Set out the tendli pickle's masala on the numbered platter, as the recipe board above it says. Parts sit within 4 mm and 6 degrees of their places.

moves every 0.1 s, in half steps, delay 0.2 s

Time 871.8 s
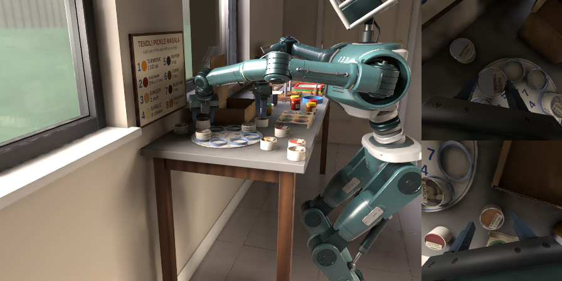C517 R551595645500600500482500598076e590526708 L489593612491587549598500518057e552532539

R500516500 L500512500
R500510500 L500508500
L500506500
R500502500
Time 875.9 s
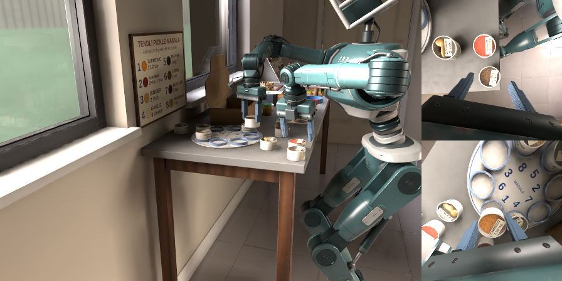C517 R535588595500600500435500576057e564523663 L569588539514597522582501443076e601529463

R500500500
hold
R500502500 L500504500
R498518498 L498520502
R495534497 L494536503
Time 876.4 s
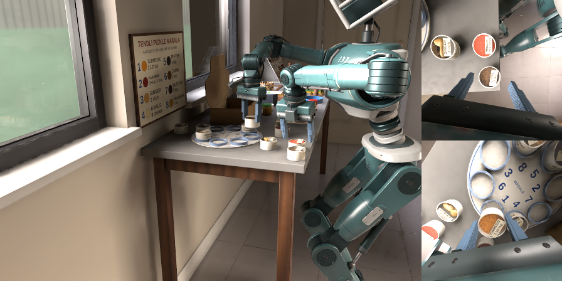C517 R536588595500600500435500576057e564523664 L569589539515597522582500443076e601530463

R495540497 L494540503e486514504
R498534498 L496536503e490514502
R500526498 L500530500e494510503
R500520500 L500522500e496506501
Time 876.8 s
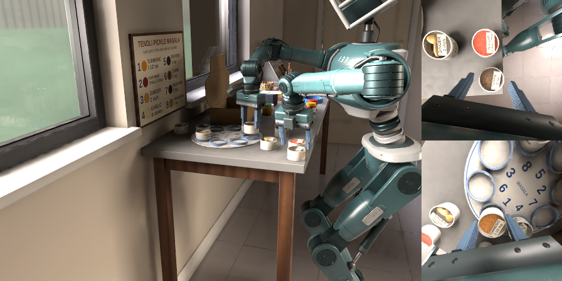C517 R535594594500600500435500576057e563526663 L568595539515597522582500443076e599531464

R500514500 L500514500
R500508500 L500510500
hold
hold
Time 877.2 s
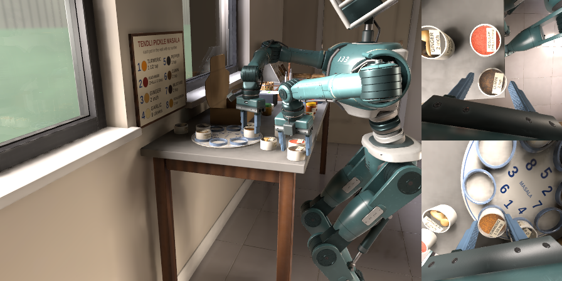C517 R535599594500600500435500576057e563528662 L568600539515597522582500443076e598533464

R500500500
hold
R500500500500500500519 L500500500500500500477
hold
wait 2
